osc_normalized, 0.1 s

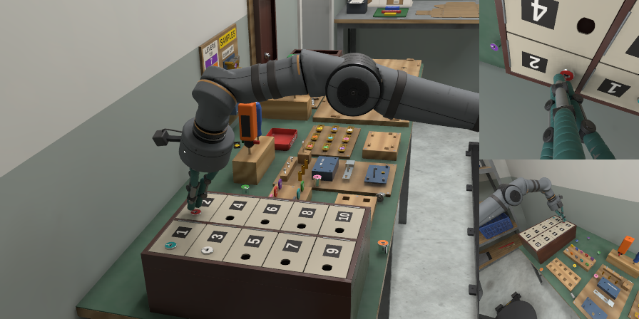R 794 102 162, 35 -22 -91, -76 51 -41, 4. Base. Camera 315 1107 755, 31 -85 -41, -95 -32 -6

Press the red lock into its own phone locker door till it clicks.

[0.000, 0.000, -0.019, 0.000, 0.000, 0.000, 0.89, 0.000, 0.000, 0.000]
